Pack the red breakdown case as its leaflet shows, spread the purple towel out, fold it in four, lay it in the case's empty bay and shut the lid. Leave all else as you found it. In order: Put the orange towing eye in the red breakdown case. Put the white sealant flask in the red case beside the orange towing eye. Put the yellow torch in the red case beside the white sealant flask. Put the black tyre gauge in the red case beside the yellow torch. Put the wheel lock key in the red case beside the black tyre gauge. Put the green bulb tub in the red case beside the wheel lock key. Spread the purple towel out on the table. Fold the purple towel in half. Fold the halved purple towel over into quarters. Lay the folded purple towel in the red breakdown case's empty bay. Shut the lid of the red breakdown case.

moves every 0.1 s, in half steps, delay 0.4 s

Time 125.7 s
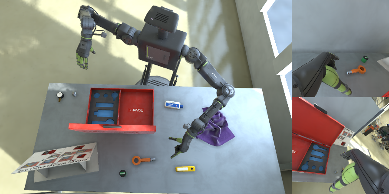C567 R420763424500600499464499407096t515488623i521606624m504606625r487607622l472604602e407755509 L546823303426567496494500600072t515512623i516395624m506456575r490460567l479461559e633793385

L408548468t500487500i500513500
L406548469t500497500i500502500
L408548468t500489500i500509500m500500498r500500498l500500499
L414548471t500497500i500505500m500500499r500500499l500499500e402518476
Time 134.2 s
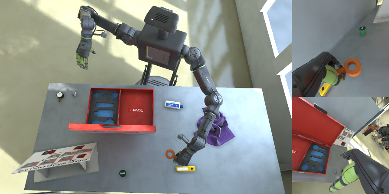C567 R420763424500600499464499407096t515488623i521606624m504606625r487607622l472604602e407755509 L557839291481598511553500585008t515470624i516438626m507456564r490459557l478459552e614794373

L477498623502536501500t503482494i502517494
L474498624502536501500t502481494
L464496619502538499500t503481494
L451496612502540499500
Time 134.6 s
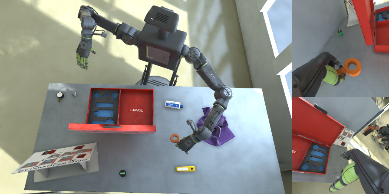C567 R420763425500600499464499407096t515488623i521606624m504606625r487607622l472604602e407755509 L561838316486598516578500563008t515470624i516438625m507455563r490457556l478458551e630793383

L429498600502540499500
L410498586502540499500
L397496567500540500500e435528448
L390496551501538502500e414526440
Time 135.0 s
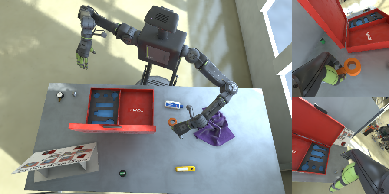C567 R420763424500600499464499407096t515488623i521606624m504606625r487607622l472604602e407755509 L556839342491598520592500539008t516470624i515438625m507455563r490457556l478458551e638792390

L384496544501536502500e399528440
L384496544500534500500t502482494e390524444
L386496544500534500500e380518452
L388494543500534500500e377516463
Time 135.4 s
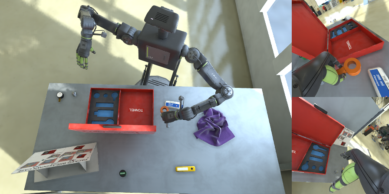C567 R420763424500600499464499407096t515488623i521606624m504606625r487607622l472604602e407755509 L538839361498598522600500509008t516470624i515438625m507455563r490457556l478458551e630796384

L389500542500534500500e373510472
L395510541501532502500e379508485
L420532532499524502500
L448552521499516502500
